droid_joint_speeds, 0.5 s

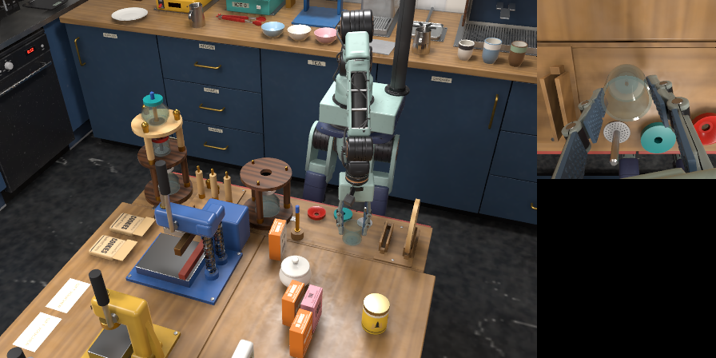R joints -11 45 6 92 -6 43 4, 551 146 58, 0 0 -100, 28 -96 0, 56. Torso joints 422. Base. Camera 1775 402 1172, -74 -31 -60, -37 93 -3

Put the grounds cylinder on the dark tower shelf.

[0.19, -0.37, 0.03, 0.07, 0.04, 0.30, -0.19, 0.64, 0.000, 0.000, 0.000, 0.000]
